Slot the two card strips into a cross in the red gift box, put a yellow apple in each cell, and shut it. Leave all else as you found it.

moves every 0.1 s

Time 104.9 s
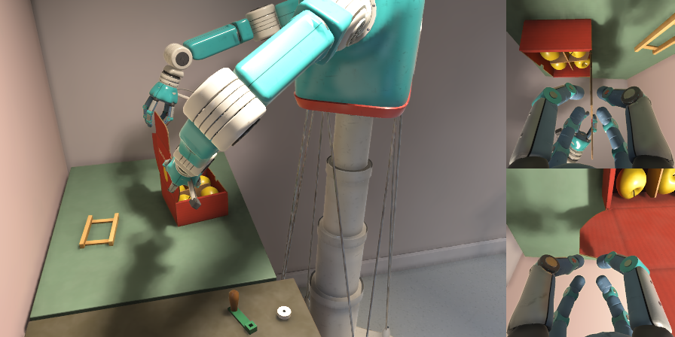C527 R424624568462590478469465412026t500480623i519500623m500519623r481500623e508555609 L454633499470565570453554430026t500520623i520500623m500481623r480500623e489554408

R501518498 L495512512
R501517498 L495511512
R501512499 L496508509
R501507499 L498504506
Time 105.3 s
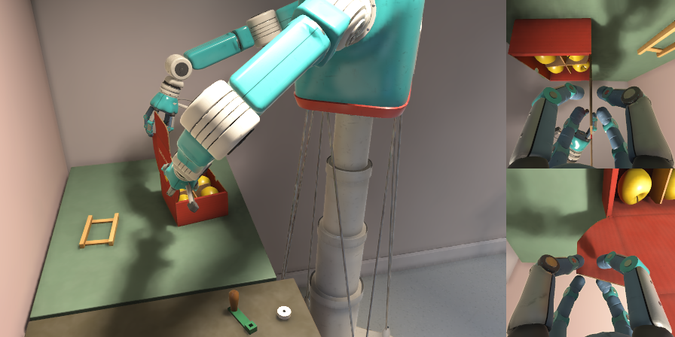C527 R424631568462590478469465412026t500480623i519500623m500519623r481500623e509559603 L451638503469565570453554430026t500520623i520500623m500481623r480500623e487559412

L500501503
R501500500
hold
Rt500505500i496500500m500495500r505500500 Lt500494500i495500500m500505500r505500500
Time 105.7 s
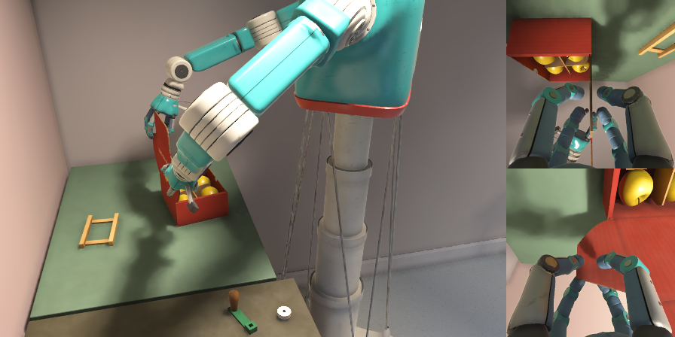C527 R424632568462590478469465412026t500480623i519500623m500519623r481500623e509559602 L451639504469565570453554430026t500520623i520500623m500481623r480500623e487560413

hold
Rt500505500i496500500m500495500 Lt500494500i494500500m500506500r506500500
Rt500505500i496500500m500495500r505500500 Lt500494500i494500500m500506500r506500500
Rt500505500i496500500m500495500r505500500 Lt500494500i494500500m500506500r506500500
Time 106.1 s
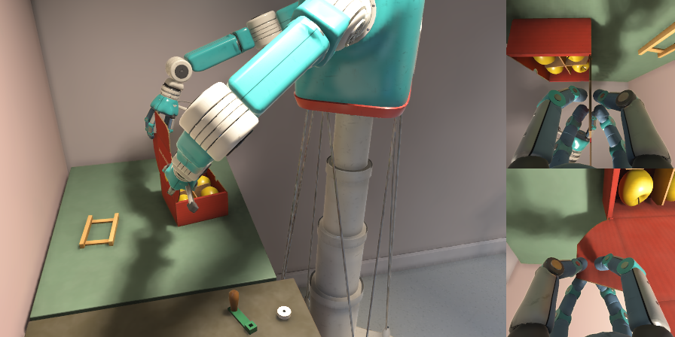C527 R424632568462590478469465412016t500485623i516500623m500515623r485500623e509559602 L451639504469565570453554430015t500514624i515500624m500486624r485500624e487560413

R501498500t500505500i496500500m500494500r505500500 Lt500494500i494500500m500506500r506500500
Rt500505500i495500500m500494500r506500500 Lt500494499i494500499m500506499r506500499
Ri495500500m500498499r506500499 Lt500499499i498500499m500502499r506500499
Rt500500499i495500500m500499499r501500499 Lt500498499i497500499m500503499r503500499
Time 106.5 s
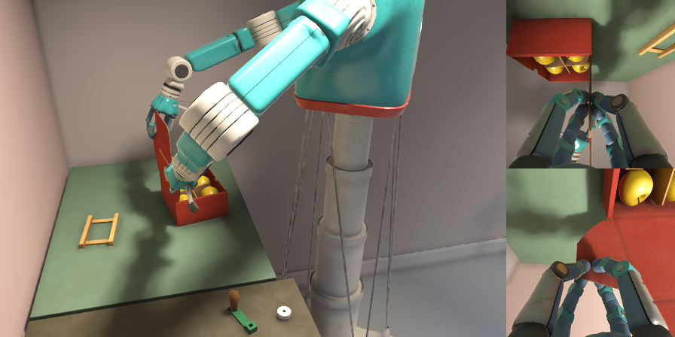C527 R424632568462590478469465412008t500490624i511500624m500511624r489500624e509559602 L451639504469565570453554430007t500509624i511500624m500489624r491500624e487560413

Rt500504498i496500498m500492497r506500497 Lt500493496i490500494m500511494r509500495
Rt500509495i489500493m500484492r514500492 Lt500487493i482500490m500518490r515500490
Rt500514492i482500488m500478487r521500487 Lt500484491i478500486m500522486r520500487
Ri480500486m500477485r522500486 Li480500487
Rt500513492i480500487m500478486r521500487 Lt500486491
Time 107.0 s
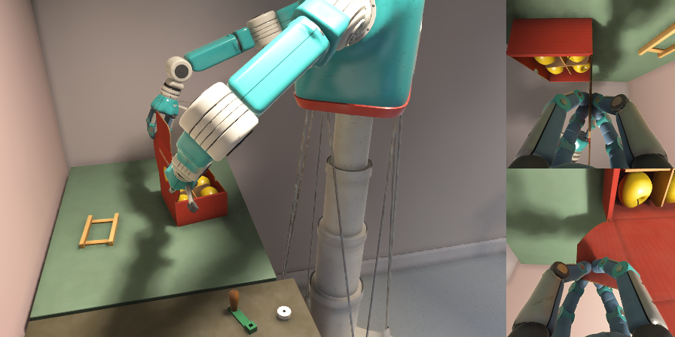C527 R424632568462590478469465412004t500492623i510500623m500509624r490500623e509559602 L451639504469565570453554430002t500507623i508500623m500492623r493500623e487560413

Li481500488r518500488
hold
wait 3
L501498499
R500498500
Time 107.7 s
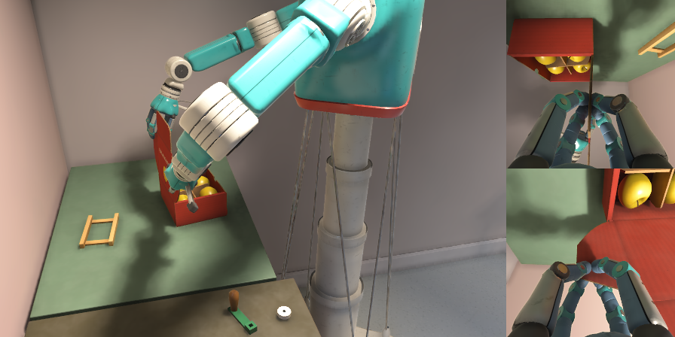C527 R424632568463590478469465412004t500492623i510500623m500509624r491500623e509559602 L451639504469565570453554430002t500507623i508500623m500492623r493500623e487560413

hold
R500498500
hold
R500498500500501501500
R502498500500504501500 L503499500500498500500
R504498501500508500500 L506499501500494500500
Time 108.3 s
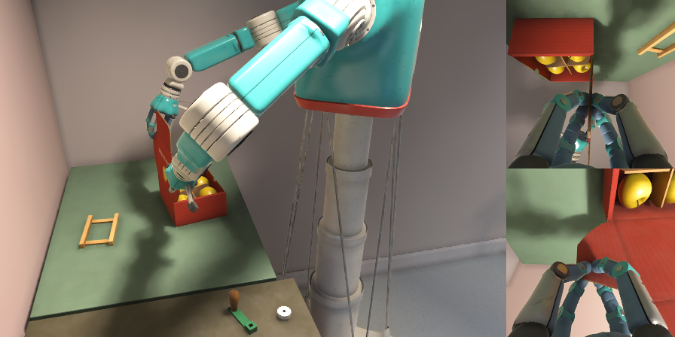C527 R424632568462590478468465412004t500492623i510500623m500509624r491500623e509559602 L451638504469565570453554430002t500507623i508500623m500492623r493500623e487560413

R507498502500515499500e500497511 L509499504501489500500
R509498502499521499500e498496512 L512499506501484500500
R510498501499525498500t500511494i480500487m501479487 L513500507502480500500
R511498500499527496500 L513500508502478499500
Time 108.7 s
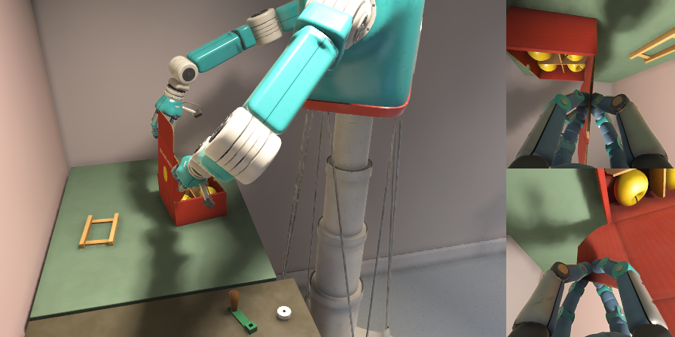C527 R428632568460591489443466425002t500493622i510500623m500509624r490500623e509558606 L455639507454564562470555422002t500507623i508500623m500492623r493500623e498572412

R511498499498527495500 L512499510503477499500
R511498498498527495500 L512500512504476499500
R512498496497528495500 L511500513504476499500e532538524
R512498495497528495500 L509499513504476499500
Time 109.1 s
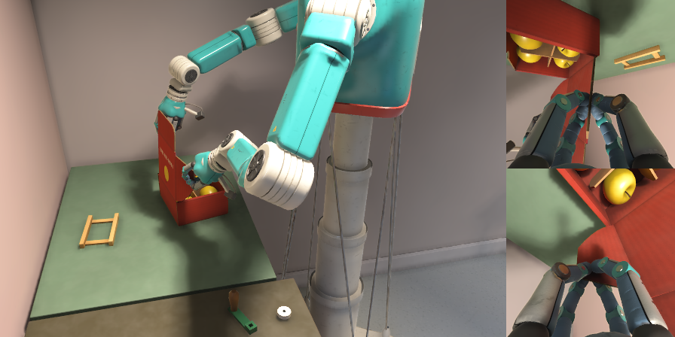C527 R432632568466594502416471454002t500493622i510500623m500508623r491500623e508557604 L459639511436562545499558419003t500507623i508500623m500492623r493500623e512588419

R511499495496527495500 L507499514505476499500
R510499493495527495500 L506499515505476500500
R510499492495527495500 L505500516505476500500
R510499492495526496500i480501486m501480487r520501487 L504500517505476500500
